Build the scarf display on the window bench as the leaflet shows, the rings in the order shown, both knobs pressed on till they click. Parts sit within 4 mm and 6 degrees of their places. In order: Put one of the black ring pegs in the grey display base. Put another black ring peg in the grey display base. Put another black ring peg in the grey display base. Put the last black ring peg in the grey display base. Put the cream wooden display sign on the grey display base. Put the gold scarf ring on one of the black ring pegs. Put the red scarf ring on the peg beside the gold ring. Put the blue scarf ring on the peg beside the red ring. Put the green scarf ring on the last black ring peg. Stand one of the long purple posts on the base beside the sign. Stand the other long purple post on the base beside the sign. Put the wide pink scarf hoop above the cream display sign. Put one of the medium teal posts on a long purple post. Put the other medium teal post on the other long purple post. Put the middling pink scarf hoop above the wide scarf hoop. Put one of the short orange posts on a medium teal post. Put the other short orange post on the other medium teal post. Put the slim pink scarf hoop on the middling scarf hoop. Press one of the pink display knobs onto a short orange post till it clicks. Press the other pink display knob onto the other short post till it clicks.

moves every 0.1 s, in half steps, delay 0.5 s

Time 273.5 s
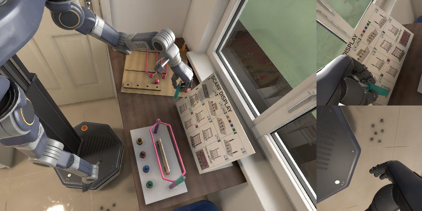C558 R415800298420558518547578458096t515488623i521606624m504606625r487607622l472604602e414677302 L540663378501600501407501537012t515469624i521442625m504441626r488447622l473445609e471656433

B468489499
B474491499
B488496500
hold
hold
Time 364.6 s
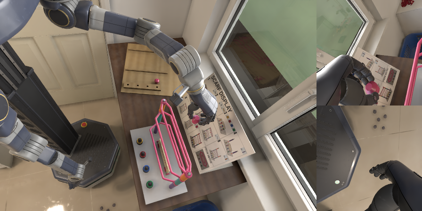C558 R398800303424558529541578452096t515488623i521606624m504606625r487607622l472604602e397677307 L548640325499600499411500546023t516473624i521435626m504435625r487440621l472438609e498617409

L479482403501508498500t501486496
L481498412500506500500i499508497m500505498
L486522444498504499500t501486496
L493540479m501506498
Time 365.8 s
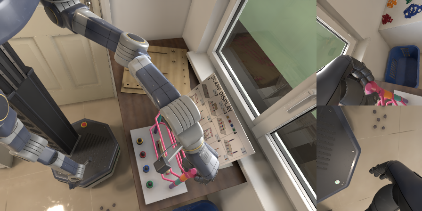C558 R398800303424558529541578452096t515488623i521606624m504606625r487607622l472604602e397677307 L539637280498600499417499556023t516473624i521435625m504435625r487440621l472438609e487604366

hold
hold
hold
L497500503
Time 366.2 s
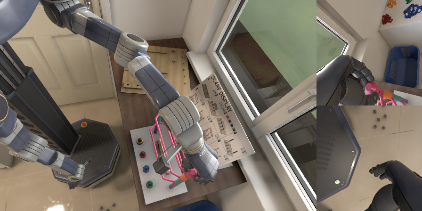C558 R398800303424558529541578452096t515488623i521606624m504606625r487607622l472604602e397677307 L539637280498600499417499556023t515473624i521435625m504434625r487440621l472438609e487604366

L495502503
L497504503
L497506503
L497508503
L498508501
L499508502
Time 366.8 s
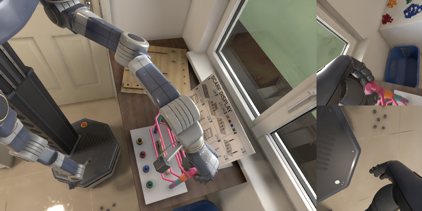C558 R398800303424558529541578452096t515488623i521606624m504606625r487607622l472604602e397677307 L539637280498600499417499556023t515473624i521435625m504434625r487440621l472438609e487604366

L497508503
L497508503
L499508504
L499508504502500501500t501490498m501505498
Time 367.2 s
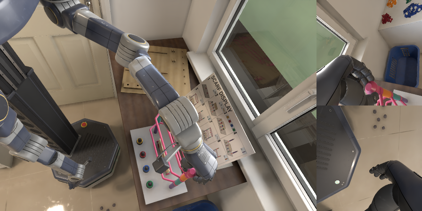C558 R398800303424558529541578452096t515488623i521606624m504606625r487607622l472604602e397677307 L539639280498600499417499556023t515473624i521435625m504434625r487440621l472438609e487605367

Lt501488497i499507498
Lt501487497m500506498
L497506503500500500500t501486496i499508498
hold
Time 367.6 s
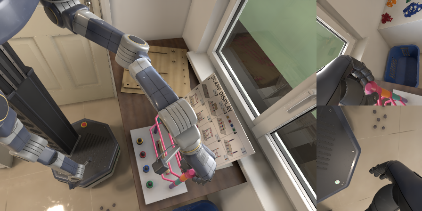C558 R398800303424558529541578452096t515488623i521606624m504606625r487607622l472604602e397677307 L539640280499600498417500556023t515473624i521435625m504435625r487440621l472438609e487606367

L499506504
Lt501480494i500511497m501507498
L499504504t503470488i500516494m501510496
Lt503469488i499517494
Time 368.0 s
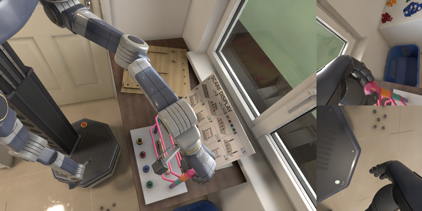C558 R398800303424558529541578452096t515488623i521606624m504606625r487607622l472604602e397677307 L539641280499600499417499556023t516473624i521435625m504435625r487440621l472438609e487606367

L499510504t503469488i499517494m501512496r500501500l501501500
L497514503
L497518503
L499522504
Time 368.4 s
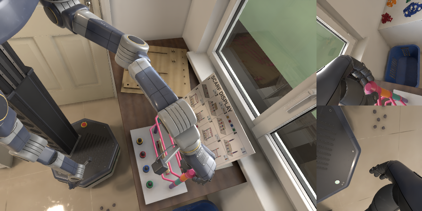C558 R398800303424558529541578452096t515488623i521606624m504606625r487607622l472604602e397677307 L539641280499600499417500556022t516472624i521436625m504435625r487440621l472438609e487606367

L501524504
L501522504
L499514504
L499506504e502494501
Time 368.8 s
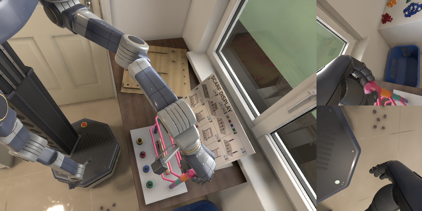C558 R398800303424558529541578452096t515488623i521606624m504606625r487607622l472604602e397677307 L538641280499600498417500556020t516471624i522436625m504435625r487441621l473439609e487607367

L499500502
L499496504
hold
Lt502472489
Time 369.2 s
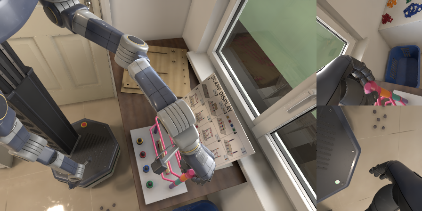C558 R398800303424558529541578452096t515488623i521606624m504606625r487607622l472604602e397677307 L539641280499600498417500556020t516471624i522436625m504435625r487441621l473439609e487607367

Lt501480493i498513496m500511496
hold
hold
Lt501479493i499513496m501510496
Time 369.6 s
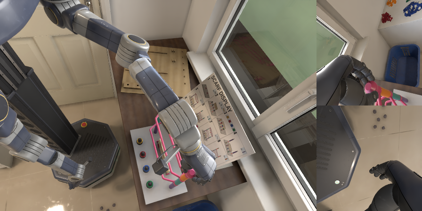C558 R398800303424558529541578452096t515488623i521606624m504606625r487607622l472604602e397677307 L539641280499600499417499556021t516471624i522436625m504434626r487441621l473439609e487606367

Lt500486497i500508498m501507498
Lt500497499i500502499m500502499
Lt500501500i500499500m500499500r500499500l500499500
Lt500502500i500497500m500497500r500497500l500497500
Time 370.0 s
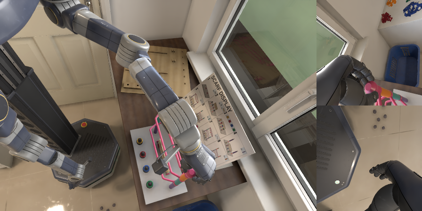C558 R398800303424558529541578452096t515488623i521606624m504606625r487607622l472604602e397677307 L539641280499600499417499556021t516471624i521436625m503435625r487441621l473439609e487606367

Lt500502500i500496500m500496500r500496500l500496500
Lt500505500i500495500m500495500r500493500l500493500
Lt500507500i500494500m500494500r500490500l501490500
Lt500505500m501496500r500489500l500490500
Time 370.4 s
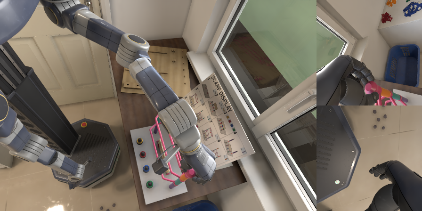C558 R398800303424558529541578452096t515488623i521606624m504606625r487607622l472604602e397677307 L539641280499600499417499556023t516473624i521435625m503434626r487441621l473439609e487606367

Ll500492500
hold
L497490503
L498464506t499500500
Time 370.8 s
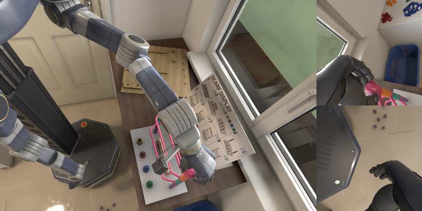C558 R398800303424558529541578452096t515488623i521606624m504606625r487607622l472604602e397677307 L539641281498600499417499556035t516478624i521429625m503428626r487433621l473431610e487606367

L503446519500498500500i500499500
L512450555500494500500
L521464589500490500500
L527482605500490500500e541512586
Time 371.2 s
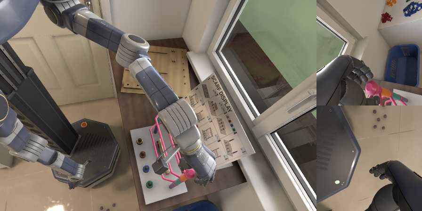C558 R398800303424558529541578452096t515488623i521606624m504606625r487607622l472604602e397677307 L539640281498600499417499556039t516480624i521427625m504426626r487426621l473423610e487606367

L528494609500490500500e533516590
L526502609502490501500e526520588
L523506606502490501500e518522586
L516512606499488502500e512528586
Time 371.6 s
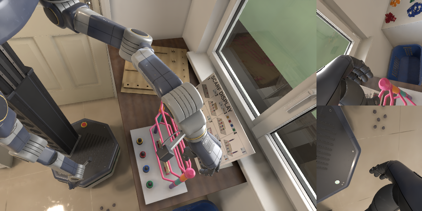C558 R398800303424558529541578452096t515488623i521606624m504606625r487607622l472604602e397677307 L541631288499600499416500554040t515481624i521426625m504426626r487426621l473423610e490603371

L510520606499488502500e505532586
L504530607502488501500
L496536605502488501500
L491540601500488500500
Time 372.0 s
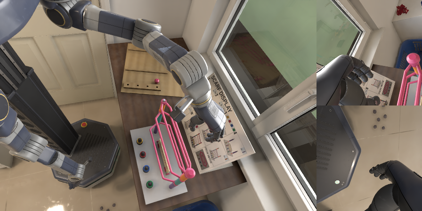C558 R398800303424558529541578452096t515488623i521606624m504606625r487607622l472604602e397677307 L548630315500600499411500546040t515480624i521426625m504426626r487426621l473423610e499608396

L486544596500488500500e476542580
L481550592502488501500e469542576
L479554592502486501500e461546572
L477556591501486502500
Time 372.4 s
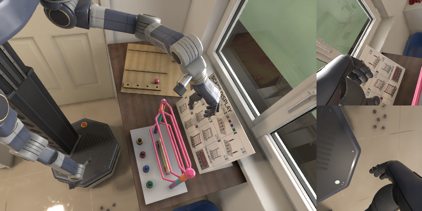C558 R398800303424558529541578452096t515488623i521606624m504606625r487607622l472604602e397677307 L549635336499600499407500538040t515480624i521426625m504426626r487426621l473423610e499614411

L474558588502488501500
L470560585500488500500
L471560583500488500500e433548554
L469560581502488501500e430544551
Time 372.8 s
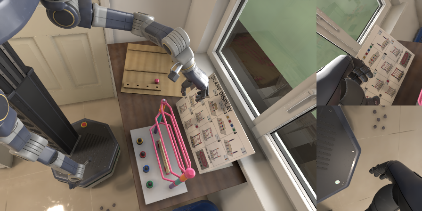C558 R398800303424558529541578452096t515488623i521606624m504606625r487607622l472604602e397677307 L547646357500600499404500529040t515480624i521426625m504426626r487426621l473423610e493624430

L469562581502488501500e424544543
L469562583500488500500e415544537
L469562583500488500500e410542531
L469562583500488500500e409538523
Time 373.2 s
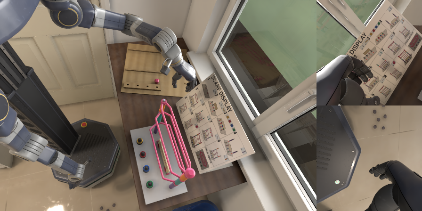C558 R398800303424558529541578452096t515488623i521606624m504606625r487607622l472604602e397677306 L540661380500600499402500518040t515480624i521426625m504426626r487426621l473423610e476639448

L469560583502488501500e409534514
L469560583502488501500e411528509
L469562581500488500500e412524505
L469562581500488500500e415518499
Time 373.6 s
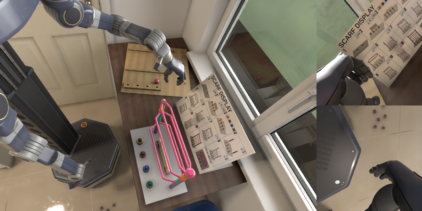C558 R398800303424558528541578452096t515488623i521606624m504606625r487607622l472604602e397677306 L534674396500600499400500509040t515480624i521426625m504426626r487426621l473423610e462647455

L469564581502490501500
L473570576502490501500
L477574560500492500500
L484568535500494500500
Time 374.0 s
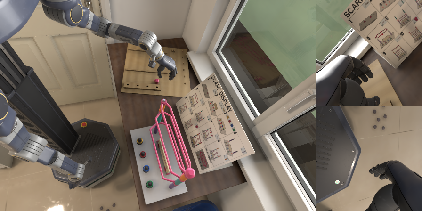C558 R398800303424558529541578452096t515488623i521606624m504606625r487607622l472604602e397677307 L527689417500600499400500499040t515480624i521426625m504426626r487426621l473423610e436656459

L492552514
L497526503
L498506499
hold
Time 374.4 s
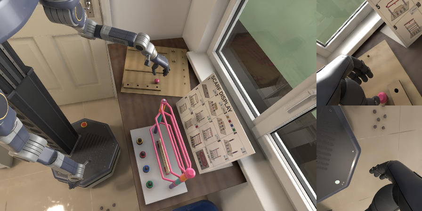C558 R398800303424558529541578452096t515488623i521606624m504606625r487607622l472604602e397677306 L521705433500600500400500492040t515480624i521426625m504426626r487426621l473423610e421659457

hold
hold
hold
L499498498
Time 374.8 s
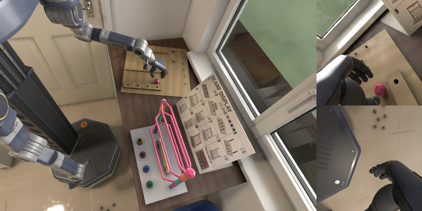C558 R398800303424558529541578452096t515488623i521606624m504606625r487607622l472604602e397677306 L521713435500600500400500490040t515480624i521426625m504426626r487426621l473423610e419661455

L499496496
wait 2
L499518498
L499538498e500506494
L499542498e503498505
L499534498e507490512
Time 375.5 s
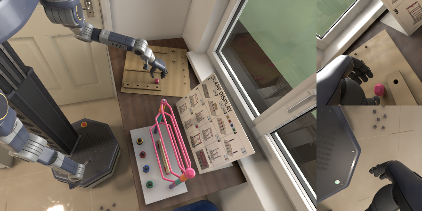C558 R398800303424558529541578452096t515488623i521606624m504606625r487607622l472604602e397677306 L521713435500600500400500490040t515480624i521426625m504426626r487426621l473423610e419661455

L498520499e504492509
L498504501501498498500e501498504
Le498500501
L498498499t500496500i500504500m500505500r500504500l500502500
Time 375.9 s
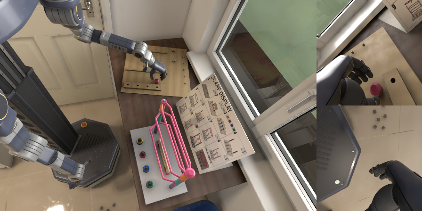C558 R398800303424558529541578452096t515488623i521606624m504606625r487607622l472604602e397677306 L521718435500600500400500490040t515480624i521426625m504426626r487426621l473423610e419661454

Lt500495500m500506500r500505500l500503500
Li500504500m500506500r500505500
Lt500496500i500504500m500506499r500505500l500503500
Lt500496500i500504500m500506500r500505500l500503500
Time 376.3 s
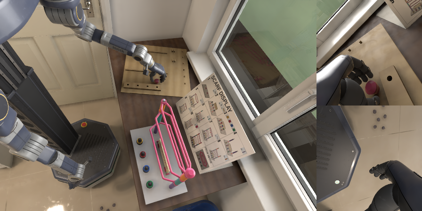C558 R398800303424558529541578452096t515488623i521606624m504606625r487607622l472604602e397677307 L521722435500600500401500490040t515480624i521426625m504426626r487426621l473423610e420660456

Li500504500m500505500r500505500l500503500
Lt500501500i500504500m500499500r500505500l500504500
Li500504500m500499499r500505500l500504500
Li500502500r500505500l500505500
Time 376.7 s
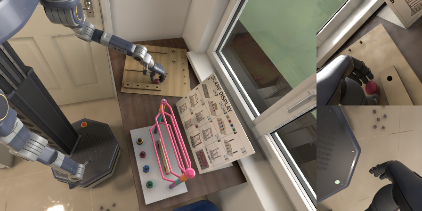C558 R398800303424558529541578452096t515488623i521606624m504606625r487607622l472604602e397677307 L521722435500600500401500490028t515475624i521431625m504433625r487432621l473426610e420660455

Lt501492498m500504499r500503500l500508500
Lt501488498i499502499m500505499r500501500
Lt501491498m500504499
L498498499t500492499i499504499
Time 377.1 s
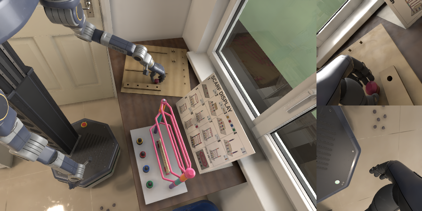C558 R398800303424558529541578452096t515488623i521606624m504606625r487607622l472604602e397677307 L521722435500600500401500490027t515476625i521435625m504434626r487438622l473431610e420660455

L498492499t500491498i500506499m500505499
L498486499t500490498
L498482499t500488497i500507498m501506498r500501500
L498482499l500501500
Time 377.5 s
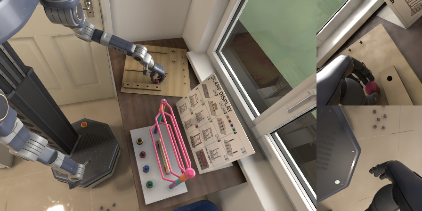C558 R398800303424558529541578452096t515488623i521606624m504606625r487607622l472604602e397677307 L521722435500600500401500490024t515473624i521434625m504435625r487441622l473439610e420660455

hold
L498496499t500487497
hold
hold
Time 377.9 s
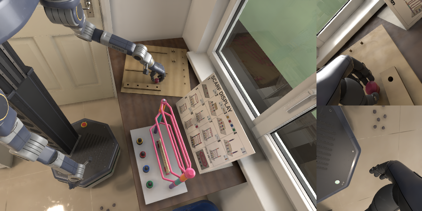C558 R398800303424558529541578452096t515488623i521606624m504606625r487607622l472604602e397677307 L521720435500600500401500490023t516473624i521435626m503436626r487441622l473439610e420660456

L498470491500504500500
L499442481500510500500
L496426462500514500500t500486497m500506498
L497420441500516500500
L497422429500520500500t500485496i500507498m500507498
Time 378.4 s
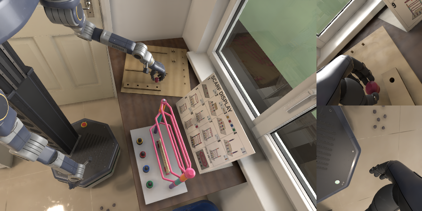C558 R398800303424558529541578452096t515488623i521606624m504606625r487607622l472604602e397677307 L521718435500600500401500489023t515473624i521435625m504436626r487442622l473440610e420659456

L497424427500520500500i499508498
L497426427500520500500t499485496e554480515
L496426424500522500500
L496426424500524500500m501508497
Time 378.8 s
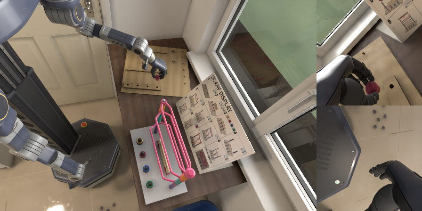C558 R398800303424558529541578452096t515488623i521606624m504606625r487607622l472604602e397677307 L521706428501600500400501498023t516473624i521435625m504436626r487442622l473440610e421657460

L496428424500524500500
L495428426500522500500
L497426427500522500500e585462494
L497426427500524500500e588456489
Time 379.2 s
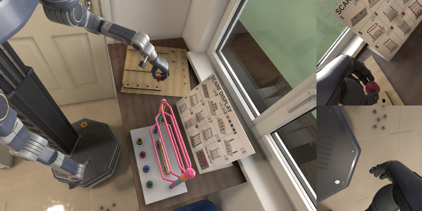C558 R398800303424558529541578452096t515488623i521606624m504606625r487607622l472604602e397677307 L521689412501600500401501513022t515473624i521435625m503435626r487442622l473440610e431653463

L496426424500524500500e586456480
L496426424500522500500e585452471
Re501500498 L498426425500522500500e580450466
L497428427500522500500e575450461
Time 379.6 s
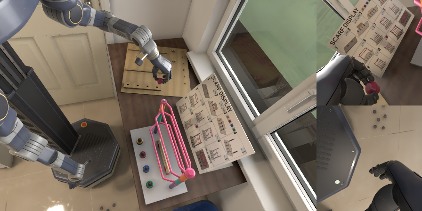C558 R398800303424558529541578452096t515488623i521606624m504606625r487607622l472604602e397677307 L520670393501600501406500533023t515473624i521435625m504435626r487442622l473440610e453646463

L495428426498522499500e571448453
L496426424498520499500e566446448
L498428425500520500500e562444442
L496434422500518500500e552448438
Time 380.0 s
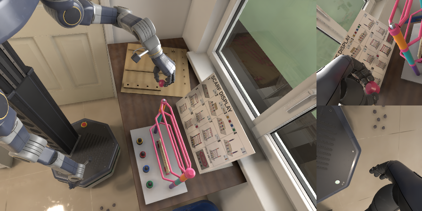C558 R398800303423558528541578452096t515488623i521606624m504606625r487607622l472604602e397677305 L520656378501600501412500547023t515473624i521435625m504435626r487442622l473440610e467638459

L495448426500516500500e542458439
L495490449500512500500e520488464
L498528477498506499500
L499528496
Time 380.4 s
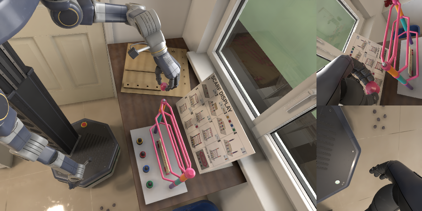C558 R398800303424558529541578452096t515488623i521606624m504606625r487607622l472604602e397677307 L520640361501600500421500561023t515473624i521435625m504435626r487442622l473440610e484626448

hold
hold
hold
hold
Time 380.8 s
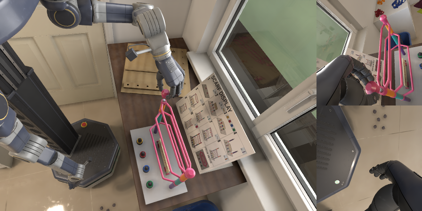C558 R398800303424558529541578452096t515488623i521606624m504606625r487607622l472604602e397677306 L519635348500600501428500570023t515473624i521435625m504435626r487442622l473440610e492619436

L498502499501500496500
L498506501500500494500
L498508501499500496500
L498508501
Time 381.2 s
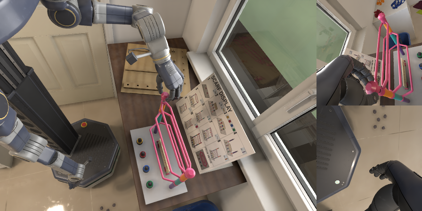C558 R398800303424558529541578452096t515488623i521606624m504606625r487607622l472604602e397677306 L519636348501600500428500570023t515473624i521435625m504435626r487442622l473440610e492620436

L498508499
L498508499
L498508499
L498508501i500508498m500509496
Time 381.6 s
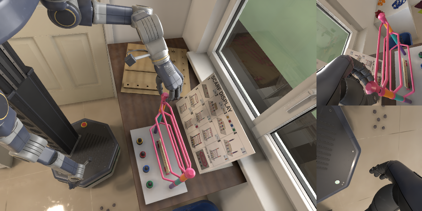C558 R398800303424558529541578452096t515488623i521606624m504606625r487607622l472604602e397677306 L519637348503600500428502570023t515473624i521435625m504435626r487442622l473440610e492620437

L498508501
L498508499
hold
hold
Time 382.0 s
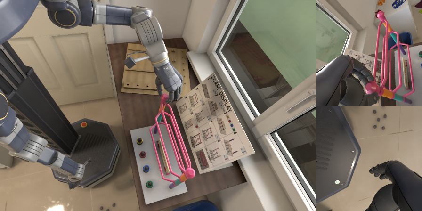C558 R398800303424558529541578452096t515488623i521606624m504606625r487607622l472604602e397677306 L520639348504600500428503570023t515473624i521435625m504435626r487442622l473440610e491622437

hold
Lt500482495i500509497m501509496
L498502501t501471490i499515495m501512495
L498506501t502468487i499516494m501513494
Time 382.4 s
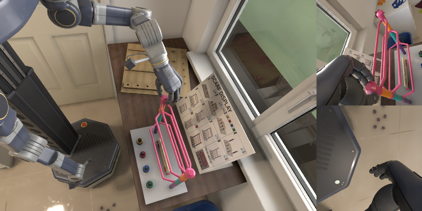C558 R398800303424558529541578452096t515488623i521606624m504606625r487607622l472604602e397677306 L520641348504600500428503570022t515473624i521436625m503436625r487442622l473440610e491623437

L498512499t502467487i499517494m501514494r500501500l500501500
L498516499
L498520501
hold
L500518500t504467486m502512496
L500512500
L498506499
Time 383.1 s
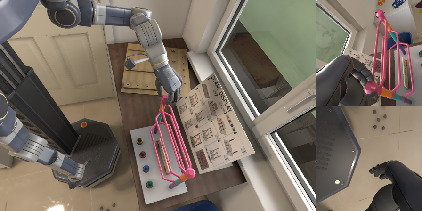C558 R398800303424558529541578452096t515488623i521606624m504606625r487607622l472604602e397677306 L520641348504600500428503570021t514472624i521436625m503436625r487442622l473440610e490623437

L498500499
L498496499
L496494501
hold
